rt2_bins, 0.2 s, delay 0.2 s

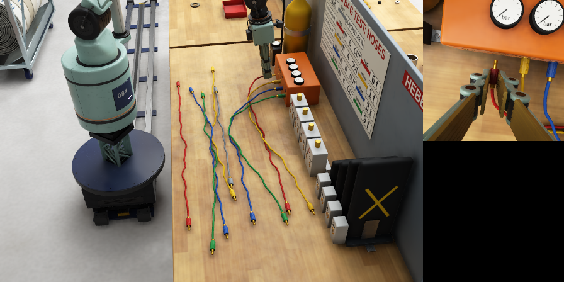R 732 250 858, 11 8 -99, 58 -82 0, 13. Base. Camera 1419 -1261 1895, -41 64 -65, 86 51 -4

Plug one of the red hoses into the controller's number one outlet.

0 133 132 128 128 128 128 255 128 128 128
